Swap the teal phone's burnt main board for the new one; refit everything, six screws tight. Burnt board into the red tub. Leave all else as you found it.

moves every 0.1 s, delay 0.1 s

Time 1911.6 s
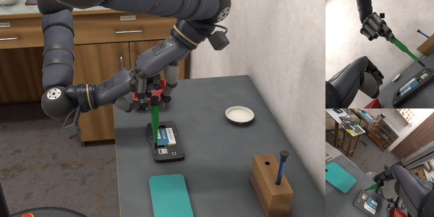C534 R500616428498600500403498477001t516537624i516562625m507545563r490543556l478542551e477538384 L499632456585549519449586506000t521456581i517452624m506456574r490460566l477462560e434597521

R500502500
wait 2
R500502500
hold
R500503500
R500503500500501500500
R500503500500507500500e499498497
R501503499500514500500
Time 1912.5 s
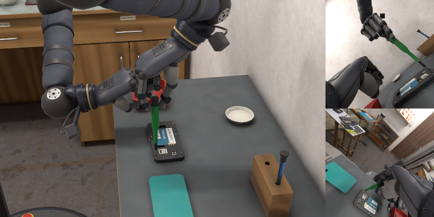C534 R500617428498600500403498477001t515537624i516562625m507545563r490543556l478542551e477538385 L499632456585549519449586506000t521456581i517452624m506456574r490460566l477462560e434597521

R501503498500523500500
R500503498501530500500
R500503498501534500500
R500503498500534500500e486503478
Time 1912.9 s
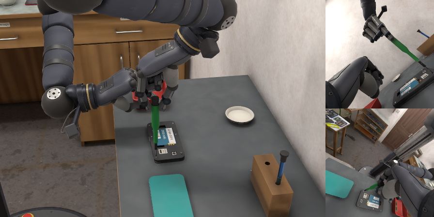C534 R500617428498600502401498514001t515537624i516562625m507545563r490543556l478542551e473539378 L499632456585549519449586506000t521456581i517452624m506456574r490460566l477462560e434597521

R500503498500534500500
R500503498500534500500
R500503498500535500500e480502475
R500503498500533500500
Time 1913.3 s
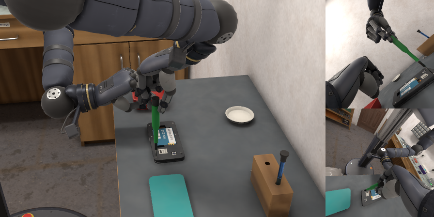C534 R500617427499600502416498555001t515537624i516562625m507545563r490543556l478542551e468540370 L499632456585549519449586506000t521456581i517452624m506456574r490460566l477462560e434597521

R499503498500527500500
R499503499501520500500
R500503500501511500500
R500503500500504500500
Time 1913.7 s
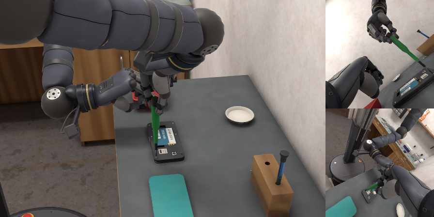C534 R500617427500600503446498584001t515537624i516562625m507545563r490543556l478542551e460540362 L499632456585549519449586506000t521456581i517452624m506456574r490460566l477462560e434597521

hold
hold
R500503499500507500500e496497495
R500503498500515500500
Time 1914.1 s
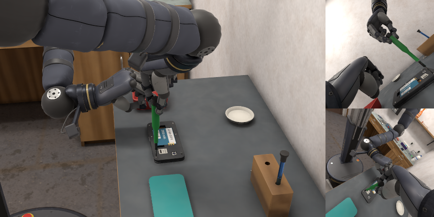C534 R500617427500600502447498585001t515537624i516562625m507545563r490543556l478542551e460540362 L499632456585549519449586506000t521456581i517452624m506456574r490460566l477462560e434597521

R499503497500524500500
R498503498500530500500
R498503498500534500500e479493481
R498503499500534500500
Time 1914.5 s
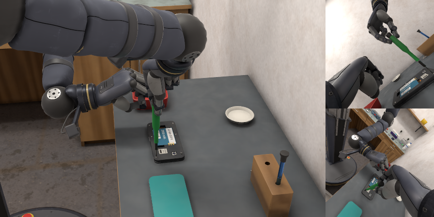C534 R500617427501600502476498597001t515537624i516562625m507545563r490543556l478542551e454539356 L499632456585549519449586506000t521456581i517452624m506456574r490460566l477462560e434597521

R499503499499534500500
R499503499499534500500
R498503499500532500500
R497503500501529500500e488500493
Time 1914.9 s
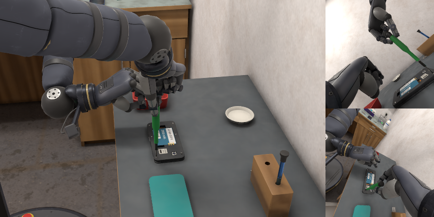C534 R499617426502600501531499595001t515537624i516562625m507545563r490543556l478542551e446533349 L499632456585549519449586506000t521456581i517452624m506456574r490460566l477462560e434597521

R498503500500525500500
R499503500500521500500
R500503499500515500500
hold
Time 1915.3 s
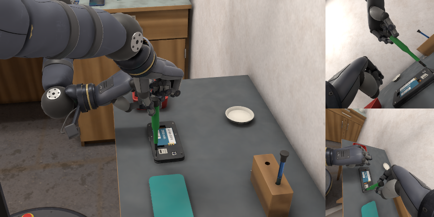C534 R499617427502600501559498581001t515537624i516562625m507545563r490543556l478542551e442535348 L499632456585549519449586506000t521456581i517452624m506456574r490460566l477462560e434597521

hold
hold
R499501500
R499500500
R500498500
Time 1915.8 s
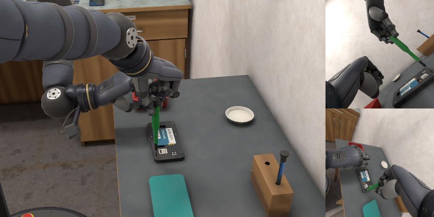C534 R498617427502600501564498577001t515537624i516562625m507545563r490543556l478542551e441537347 L499632456585549519449586506000t521456581i517452624m506456574r490460566l477462560e434597521

R500496500500498500500
R500497500500489500500
R501499500500478500500
R502499501500473499500
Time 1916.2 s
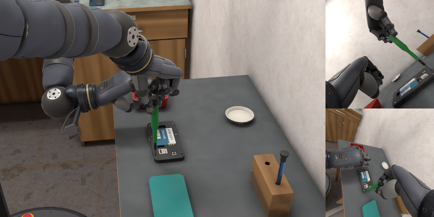C534 R498616426502600501555498584001t515537624i516562625m507545563r490543556l478542551e444533348 L499632456585549519449586506000t521456581i517452624m506456574r490460566l477462560e434597521

R502499501500472499500
R501500501500472500500e507509506
R501500501500470500500
R500500500500460500500
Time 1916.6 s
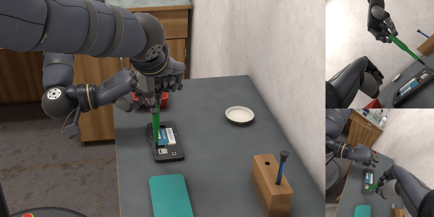C534 R499616426502600501517499599001t515537624i516562625m507545563r490543556l478542551e448535351 L499632456585549519449586506000t521456581i517452624m506456574r490460566l477462560e434597521

R501499501500449500500
R502500502500444501500e536509533
R502500502500443501500
R502499502500443500500e537501540
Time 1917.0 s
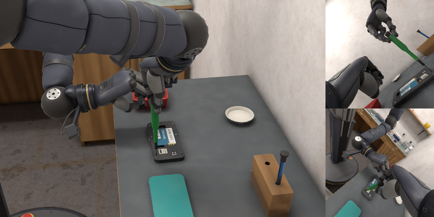C534 R499616427501600502455498589001t515537624i516562625m507545563r490543556l478542551e458539359 L499632456585549519449586506000t521456581i517452624m506456574r490460566l477462560e434597521

R501500502500443500500
R500500501499444499500e531495541
R500500501499446499500
R501499501499455500500
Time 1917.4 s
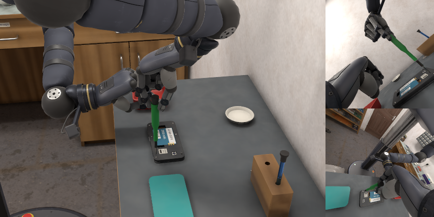C534 R500616428498600503401498517001t515537624i516562625m507545563r490543556l478542551e474538379 L499632456585549519449586506000t521456581i517452624m506456574r490460566l477462560e434597521

R500500501499467500500
R500501500499482499500
R500502499
hold
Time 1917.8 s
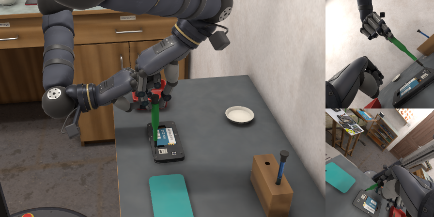C534 R500616428497600502403498477001t515537624i516562625m507545563r490543556l478542551e477538384 L499632456585549519449586506000t521456581i517452624m506456574r490460566l477462560e434597521

hold
hold
hold
R499501500
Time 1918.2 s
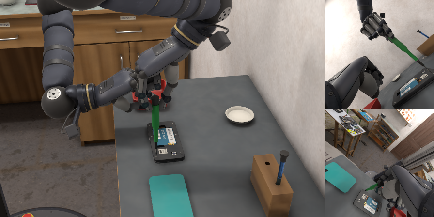C534 R500616428498600501403498477001t515537624i516562625m507545563r490543556l478542551e477538384 L499632456585549519449586506000t521456581i517452624m506456574r490460566l477462560e434597521

R499502499
hold
hold
hold
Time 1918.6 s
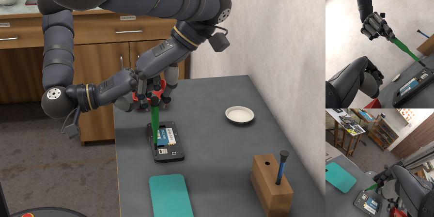C534 R500617427498600501403498477001t515537624i516562625m507545563r490543556l478542551e477538384 L499632456585549519449586506000t521456581i517452624m506456574r490460566l477462560e434597521

hold
hold
hold
R500499500
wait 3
R500501500t504519493
R500502500
hold
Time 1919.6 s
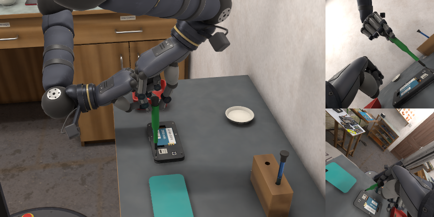C534 R500617427498600501403498477001t515537624i516562625m507545563r490543556l478542551e477538384 L499632456585549519449586506000t521456581i517452624m506456574r490460566l477462560e434597521

hold
R500499501
R500498501
hold
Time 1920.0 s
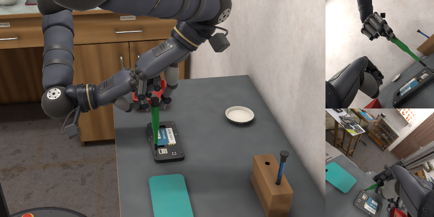C534 R500617428498600501403498477001t517537624i516562625m507545563r490543556l478542551e477538384 L499632456585549519449586506000t521456581i517452624m506456574r490460566l477462560e434597521

hold
Rt501519493
hold
hold
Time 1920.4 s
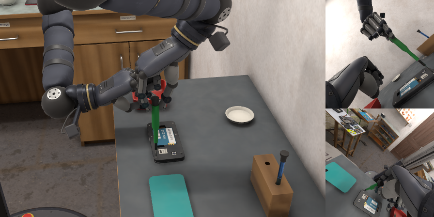C534 R500616428498600501403498477001t517537624i516562625m507545563r490543556l478542551e477538384 L499632456585549519449586506000t521456581i517452624m506456574r490460566l477462560e434597521

R500499501
hold
R500500501
hold
hold
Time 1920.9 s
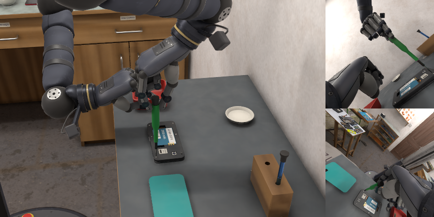C534 R500616428498600501403498477001t516537624i516562625m507545563r490543556l478542551e477538384 L499632456585549519449586506000t521456581i517452624m506456574r490460566l477462560e434597521

hold
R500502500
R500503500
R500503500
hold
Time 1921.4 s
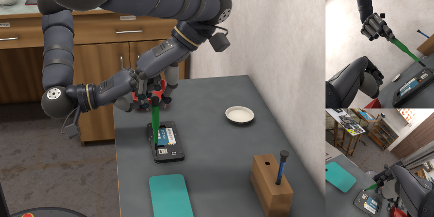C534 R500617428498600501403498477001t516537624i516562625m507545563r490543556l478542551e477538384 L499632456585549519449586506000t521456581i517452624m506456574r490460566l477462560e434597521

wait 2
R500503500
hold
R500503500500501500500
R500504500500506500500
R500504500500514500500e497502495
R500503499500523500500e494501489
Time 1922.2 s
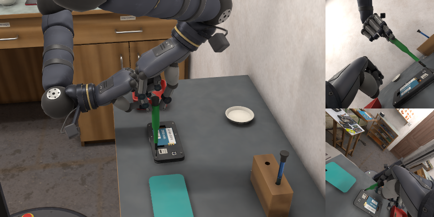C534 R500617428498600501402498480001t516537624i516562625m507545563r490543556l478542551e477539384 L499632456585549519449586506000t521456581i517452624m506456574r490460566l477462560e434597521

R501503498500530500500
R501504498500534500500
R500504498500535500500
R500503497500534500500e484502476
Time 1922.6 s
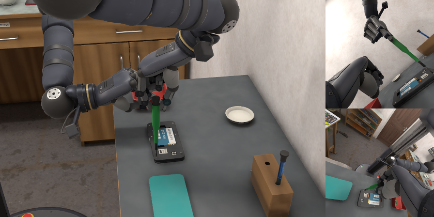C534 R500617428499600502404498527001t515537624i516562625m507545563r490543556l478542551e471540376 L499632456585549519449586506000t521456581i517452624m506456574r490460566l477462560e434597521

R500503498500534500500
R500503498500535500500
R499503498501533500500e479502475
R499503498501527500500
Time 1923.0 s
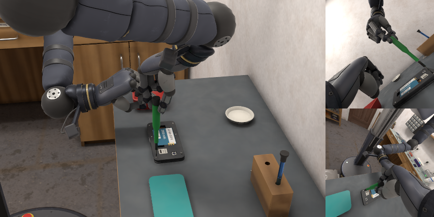C534 R500617427500600502428498570001t515537624i516562625m507545563r490543556l478542551e463540365 L499632456585549519449586506000t521456581i517452624m506456574r490460566l477462560e434597521

R499503499500520500500
R499503500500511500500
R500503500500504500500
hold
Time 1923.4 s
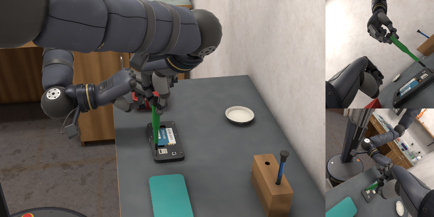C534 R500617427500600503446498584001t516537624i516562625m507545563r490543556l478542551e460540362 L499632456585549519449586506000t521456581i517452624m506456574r490460566l477462560e434597521

hold
R499503499500507500500
R499503498500515500500e491497490
R498504498500524500500
